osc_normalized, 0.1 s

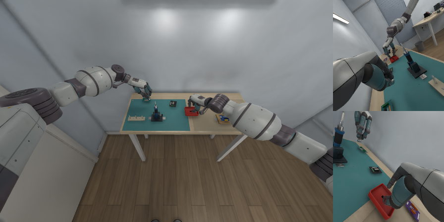R 762 -189 835, 24 12 -96, 87 43 26, 16, tips 21 31 153, 23 80 155, 9 54 93. L 825 145 890, -4 -34 -94, 8 94 -34, 0, tips 20 -52 152, 34 -66 155, 8 -63 153. Base. Head 0 49. Camera 193 0 1444, 66 0 -75, 0 -100 0

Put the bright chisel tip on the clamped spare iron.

[-0.004, 0.024, 0.118, 0.000, 0.000, 0.000, 0.76, 0.000, 0.000, 0.000, 0.000, 0.000, 0.000, 0.000, 0.000, 0.000, 0.000, 0.000, 0.000, 0.000, 0.000, 0.000, 1.00, 0.000, 0.000, 0.000, 0.000, 0.000, 0.000, 0.000, 0.000, 0.000, 0.000, 0.000, 0.000, 0.000, 0.000]
